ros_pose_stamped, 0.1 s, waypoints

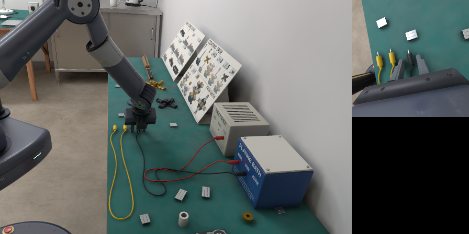R 325 436 15, -29 40 -87, 82 58 -1, 34. Base. Camera 767 -403 604, -29 83 -48, 92 37 9
pose: {position: {x: 0.3249, y: 0.4357, z: 0.0155}, orientation: {x: -0.444, y: -0.858, z: -0.116, w: 0.230}}
gripper: {position: 0.0338}
base: {forward: 0.0000, left: 0.0000, turn_left: 0.000}

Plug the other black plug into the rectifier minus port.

pose: {position: {x: 0.3250, y: 0.4354, z: 0.0150}, orientation: {x: -0.445, y: -0.858, z: -0.116, w: 0.230}}
gripper: {position: 0.0000}
base: {forward: 0.0006, left: 0.0004, turn_left: 0.000}
